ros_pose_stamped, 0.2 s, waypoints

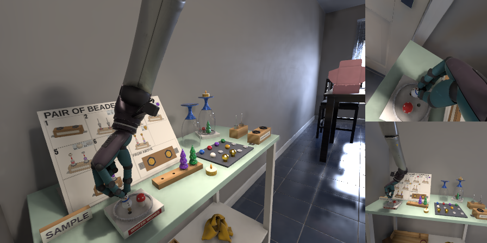R 580 71 82, -14 -10 -99, 12 99 -11, 3, tips 16 37 125, 24 53 126, 7 56 126, -10 42 58, -21 41 53. Camera 230 244 321, 63 -74 -23, -77 -63 -7
pose: {position: {x: 0.5798, y: 0.0710, z: 0.0818}, orientation: {x: -0.064, y: -0.994, z: 0.053, w: 0.067}}
gripper: {position: 0.0032}
thumb: {thumb_x: 0.0162, thumb_y: 0.0367, thumb_z: 0.1248}
index: {index_x: 0.0240, index_y: 0.0534, index_z: 0.1260}
middle: {middle_x: 0.0066, middle_y: 0.0565, middle_z: 0.1257}
ring: {ring_x: -0.0099, ring_y: 0.0419, ring_z: 0.0582}
little: {little_x: -0.0212, little_y: 0.0408, little_z: 0.0527}

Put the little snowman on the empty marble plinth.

pose: {position: {x: 0.5740, y: 0.0678, z: 0.0713}, orientation: {x: -0.056, y: -0.998, z: 0.011, w: 0.009}}
gripper: {position: 0.0000}
thumb: {thumb_x: 0.0163, thumb_y: 0.0439, thumb_z: 0.1227}
index: {index_x: 0.0232, index_y: 0.0517, index_z: 0.1249}
middle: {middle_x: 0.0063, middle_y: 0.0516, middle_z: 0.1235}
ring: {ring_x: -0.0100, ring_y: 0.0421, ring_z: 0.0585}
little: {little_x: -0.0215, little_y: 0.0409, little_z: 0.0536}
